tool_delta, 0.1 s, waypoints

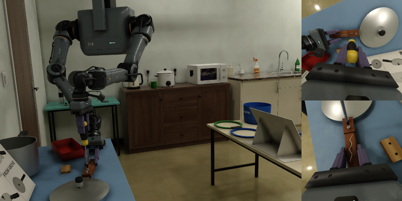R -293 479 1164, 3 71 -71, -100 0 -4, 34. L -293 299 1085, 1 100 0, -23 0 -97, 29. Base. Camera 513, -1 17 98, 100 4 0

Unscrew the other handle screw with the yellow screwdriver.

R500500500501499500466 L500498500499500584471 B500500500
